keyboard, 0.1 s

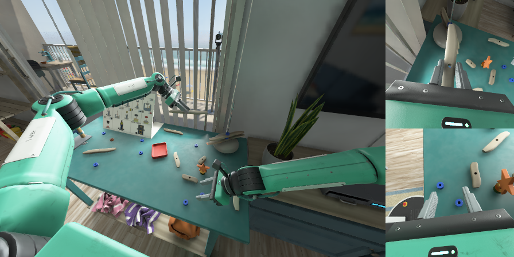R 33 513 258, -69 69 21, 28 0 96, 52. L -33 351 616, 71 70 -10, -13 -1 -99, 24. Base. Head 17 36. Camera 598, 0 61 79, 100 1 0

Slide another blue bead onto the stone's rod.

R> a10 f5 s3 q2 L> d14 r19 s3 x24
